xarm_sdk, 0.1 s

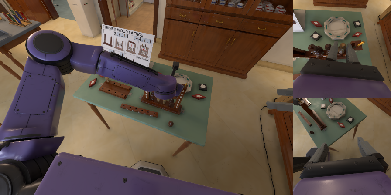R 495 -452 286, 45 54 -71, 76 -65 0, 94. L 537 -52 220, 66 -28 -69, -39 -92 -1, 28. Base. Camera 119 14 696, 55 11 -83, 20 -98 0
right.set_servo_cartesian([494.9, -452.2, 286.2, -179.9, -44.7, 49.7])
right.set_gripper_position(850)
left.set_servo_cartesian([536.6, -51.9, 220.0, -179.2, -46.0, -23.7])
left.set_gripper_position(255)
base.move(0.0, 0.0, 0.0)

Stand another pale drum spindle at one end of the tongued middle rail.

right.set_servo_cartesian([495.3, -452.2, 286.1, -179.9, -44.7, 49.7])
left.set_servo_cartesian([535.8, -52.2, 219.9, -179.6, -45.7, -23.6])
left.set_gripper_position(306)
base.move(0.1, 0.0, 0.0)
